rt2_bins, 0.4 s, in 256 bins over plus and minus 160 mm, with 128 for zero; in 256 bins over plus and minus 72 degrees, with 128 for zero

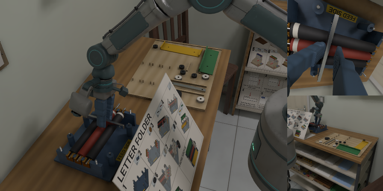R 679 166 95, 1 26 -97, 4 96 26, 23. Base. Camera 274 759 816, 29 -70 -65, -93 -36 -3

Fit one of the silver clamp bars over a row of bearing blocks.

0 87 132 124 105 128 128 189 128 128 128
